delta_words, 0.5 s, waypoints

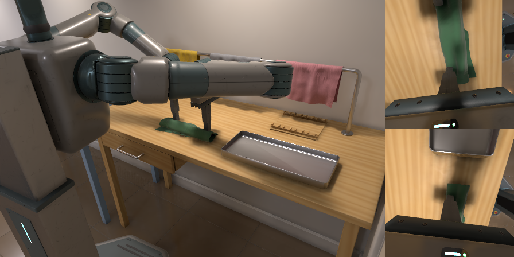R 17 581 1060, 0 100 0, -65 0 -76, 0. L -123 583 1179, 0 100 0, -65 0 -76, 0. Base. Camera 1419, -4 48 88, 100 8 0

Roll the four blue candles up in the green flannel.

R left 20 down 3 near 24 tipaway 0 L left 20 down 1 near 23 tipaway 0 open 1 B500500500
